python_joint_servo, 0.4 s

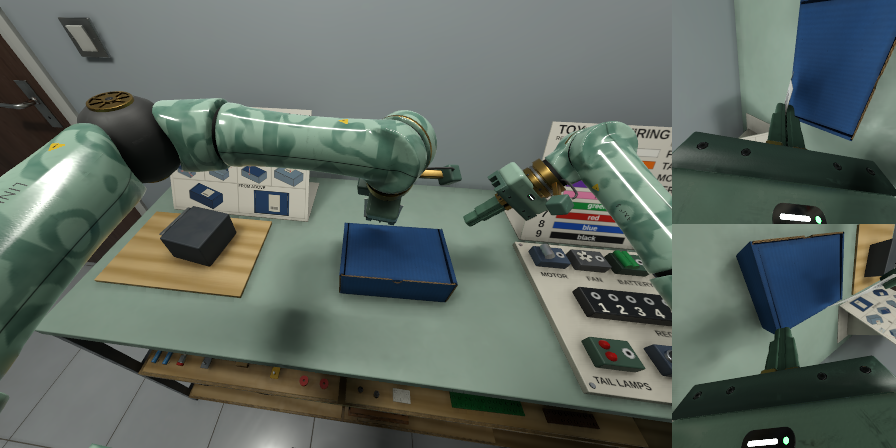R joints 68 37 -40 73 130 -116 -118, 579 -219 951, -3 61 -80, -4 79 61, 0. L joints 105 10 -94 98 92 -101 25, 547 -28 1000, 55 -4 -83, -83 11 -55, 0. Torso joints 284. Base. Head 8 46. Camera 168 11 1320, 69 10 -72, 14 -99 0
right.servo_j([1.184, 0.649, -0.698, 1.280, 2.271, -2.020, -2.053])
right.gripper.move(0.000)
left.servo_j([1.828, 0.175, -1.633, 1.712, 1.610, -1.757, 0.436])
left.gripper.move(0.000)
torso.move(0.284)
base.move(0.000, 0.000, 0.000)
head.move(0.143, 0.798)

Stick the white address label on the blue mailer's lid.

left.servo_j([1.851, -0.036, -1.667, 1.516, 1.653, -1.816, 0.636])
left.gripper.move(0.003)
